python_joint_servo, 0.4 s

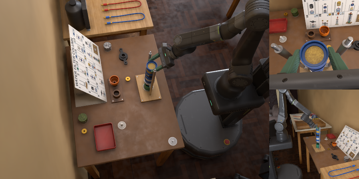R joints 24 19 109 68 18 97, 498 -148 278, 73 0 -68, 0 -100 0, 59. Torso joints 458. Base. Camera 768 539 1499, -11 -42 -90, -98 19 3
arm.servo_j([0.411, 0.339, 1.900, 1.182, 0.317, 1.690])
arm.gripper.move(0.059)
torso.move(0.458)
base.move(0.000, 0.000, 0.000)

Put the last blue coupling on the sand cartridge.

arm.servo_j([0.413, 0.341, 1.902, 1.195, 0.318, 1.675])
arm.gripper.move(0.074)
